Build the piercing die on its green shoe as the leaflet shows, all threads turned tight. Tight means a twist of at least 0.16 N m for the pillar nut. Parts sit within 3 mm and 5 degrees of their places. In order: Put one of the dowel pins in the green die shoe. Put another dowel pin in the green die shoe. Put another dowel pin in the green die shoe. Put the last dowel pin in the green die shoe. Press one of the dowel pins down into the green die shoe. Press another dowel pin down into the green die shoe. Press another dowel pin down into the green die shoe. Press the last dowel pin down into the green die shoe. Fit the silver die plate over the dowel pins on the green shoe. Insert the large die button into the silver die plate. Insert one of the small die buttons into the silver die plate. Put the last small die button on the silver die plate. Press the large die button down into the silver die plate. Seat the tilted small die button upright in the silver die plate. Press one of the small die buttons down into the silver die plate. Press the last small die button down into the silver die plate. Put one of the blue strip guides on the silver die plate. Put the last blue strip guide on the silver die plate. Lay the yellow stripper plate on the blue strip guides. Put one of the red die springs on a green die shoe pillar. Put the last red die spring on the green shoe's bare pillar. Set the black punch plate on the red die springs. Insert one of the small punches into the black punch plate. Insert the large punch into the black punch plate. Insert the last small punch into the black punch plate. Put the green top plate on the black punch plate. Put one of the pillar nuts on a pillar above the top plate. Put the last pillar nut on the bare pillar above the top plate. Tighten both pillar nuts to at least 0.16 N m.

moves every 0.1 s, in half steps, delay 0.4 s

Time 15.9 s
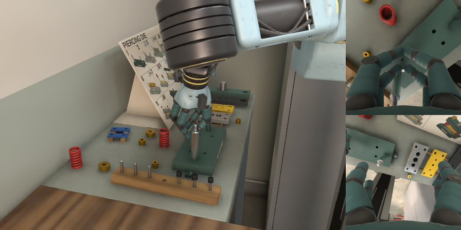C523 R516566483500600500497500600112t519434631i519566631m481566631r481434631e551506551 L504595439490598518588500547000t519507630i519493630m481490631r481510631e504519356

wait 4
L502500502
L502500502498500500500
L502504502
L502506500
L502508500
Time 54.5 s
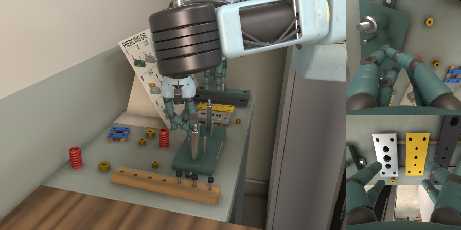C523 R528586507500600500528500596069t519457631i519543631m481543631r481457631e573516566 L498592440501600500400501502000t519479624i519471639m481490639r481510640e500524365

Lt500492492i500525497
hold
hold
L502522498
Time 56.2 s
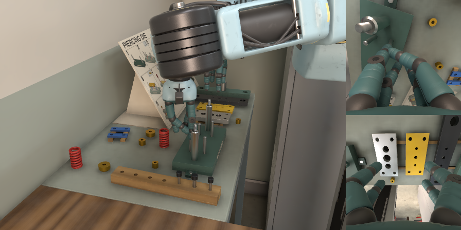C523 R528586507500600500528500596069t519457631i519543631m481543631r481457631e573516566 L499594440502600499400502502000t519483625i519472641m481490639r481510640e500525365

Lt500490493i500523495
hold
L499522496t500491492
L499514496i500524497
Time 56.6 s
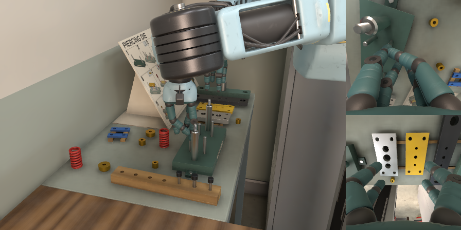C523 R528586507500600500528500596069t519457631i519543631m481543631r481457631e573516566 L499595440502600499400502502000t519481625i519473640m481490639r481510640e500525366

L499508496
L499506496t500491492e501494496
L501504496t500491492
L502500498i500524496
L502494498t500491493
L500486498
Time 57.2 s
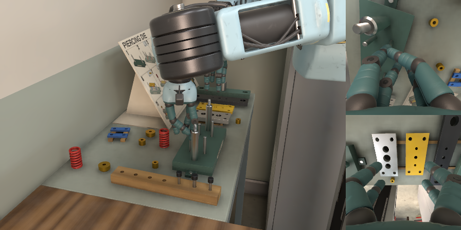C523 R528586507500600500528500596069t519457631i519543631m481543631r481457631e573516566 L499595440502600499400502502000t519481624i519472640m481490639r481510640e500525366

L504478497i500516498
L519466495t500490493i500508499
L539458492i500506499
L551468490i500506499
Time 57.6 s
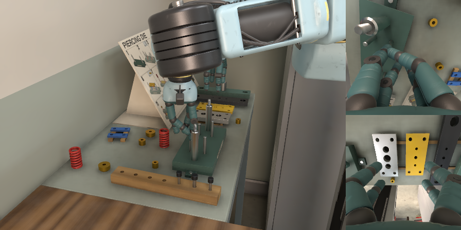C523 R528586507500600500528500596069t519457631i519543631m481543631r481457631e573516566 L499595440501600500400501502000t519481624i519472640m481490639r481510640e500524365

L549482488
L535496492t500493495i500509499
hold
Li500510499
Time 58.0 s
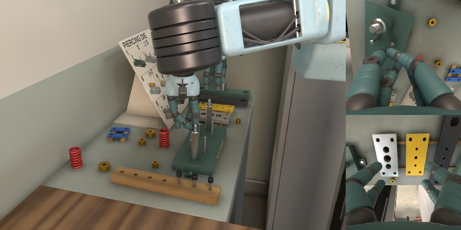C523 R528586507500600500528500596069t519457631i519543631m481543631r481457631e573516566 L501590439500600501400500502000t519479624i519469640m481490639r481510640e500522364

hold
hold
L495510497498502500500
L491520495
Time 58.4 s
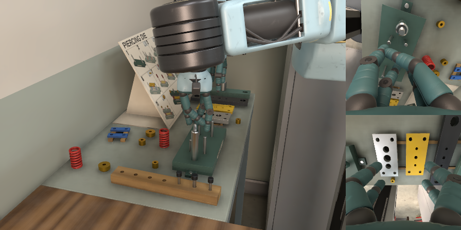C523 R528586507500600500528500596069t519457631i519543631m481543631r481457631e573516566 L507588438500600501400500502000t519477623i519468640m481490639r481510640e501522363

L491524495i500511499
L495520497500500500500t500494496
L502516498
L506514497
L506512497i500511499
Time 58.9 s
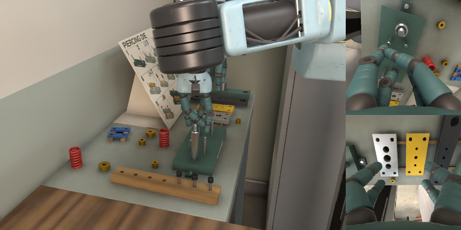C523 R528586507500600500528500596069t519457631i519543631m481543631r481457631e573516566 L507589438500600500400500503000t519477623i519467639m481490639r481510640e501522363

Li500514498
Li500516498
Li500519498
L500504500i500521498
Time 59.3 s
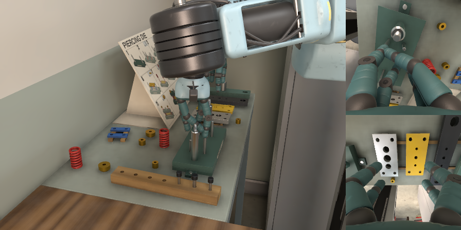C523 R528586507500600500528500596069t519457631i519543631m481543631r481457631e573516566 L506592438500600500400500503000t519477623i519467639m481490639r481510640e501524363

Lt500495495i500523498
Li500524497
L502506498t500494494i500526497
L502514500i500523498
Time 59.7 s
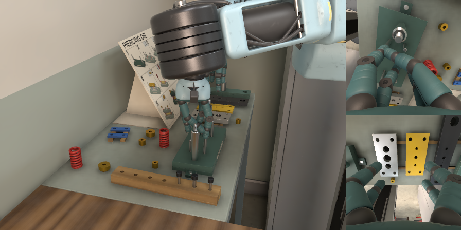C523 R528586507500600500528500596069t519457631i519543631m481543631r481457631e573516566 L507593437501600499400501503000t519477623i519468638m481490639r481510640e501524363

L504518499t500493493i500515500
L504518499i500516499
Lt500492492i500518499
Li500520498
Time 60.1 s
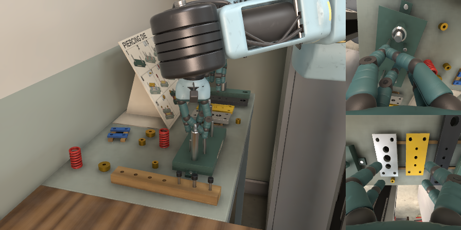C523 R528586507500600500528500596069t519457631i519543631m481543631r481457631e573516566 L506593438501600499400501503000t519479624i519471639m481490639r481510640e501524363

Li500522497
Lt500491493i500524496
Li500525495
hold
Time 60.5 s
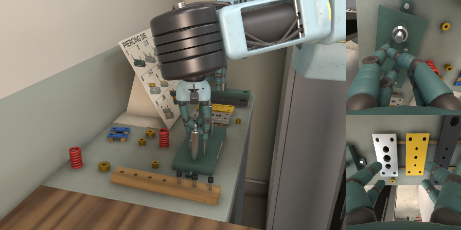C523 R528586507500600500528500596069t519457631i519543631m481543631r481457631e573516566 L507594438501600499400501503000t519480624i519471640m481490639r481510640e501525363

L501512496i500523495
L503518495i500523496
L503522495t500490492
Lt500490491
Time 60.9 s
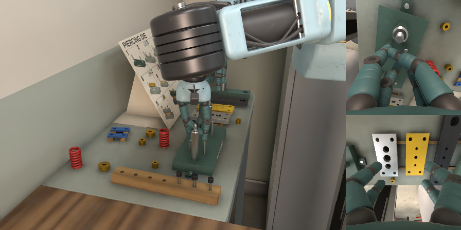C523 R528586507500600500528500596069t519457631i519543631m481543631r481457631e573516566 L507594438501600499400501503000t519481625i519473640m481490639r481510640e501525363

Li500523497
Li500523498
Lt500490491
Li500522498
